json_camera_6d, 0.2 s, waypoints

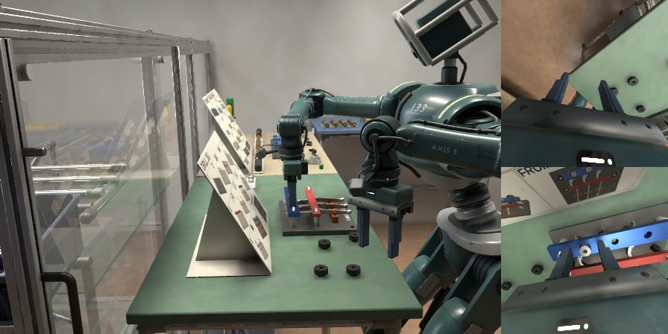R 117 93 1338, 4 97 24, 2 -24 97, 46. L 237 145 878, 3 97 24, -60 -17 78, 56. Base. Camera 493, -4 -97 -24
{"right": {"position": [0.117, 0.093, 1.338], "rotation": [-0.999, 0.031, 0.032, 0.024, -0.238, 0.971], "gripper": 0.046}, "left": {"position": [0.237, 0.145, 0.878], "rotation": [-0.797, 0.169, -0.580, -0.603, -0.168, 0.780], "gripper": 0.056}, "base": [0.000, 0.000, 0.000]}

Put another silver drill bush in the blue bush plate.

{"right": {"position": [0.118, 0.088, 1.337], "rotation": [-0.999, 0.031, 0.032, 0.024, -0.238, 0.971], "gripper": 0.046}, "left": {"position": [0.237, 0.145, 0.878], "rotation": [-0.797, 0.169, -0.580, -0.603, -0.168, 0.780], "gripper": 0.056}, "base": [0.000, 0.000, 0.000]}
